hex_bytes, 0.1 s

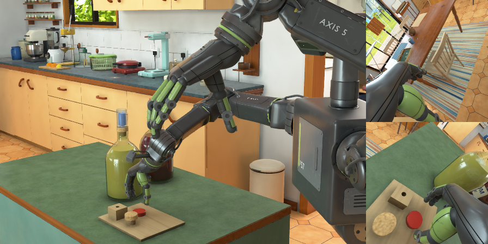R -148 579 1485, -1 100 -1, -66 0 75, 63, tips 15 8 124, 23 86 126, 6 86 126, -10 40 66, -21 39 59. L 14 180 756, 0 100 0, 100 0 10, 96, tips 15 12 123, 21 -106 124, 4 -106 125, -13 -107 122, -28 -104 102. Base. Camera 643, 0 22 98, 100 2 0

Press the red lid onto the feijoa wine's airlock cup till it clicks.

800800800800800800589800800800800800800800800800800800800800800800800800800800800800000800800800800800800800800800800800800800800800800800800
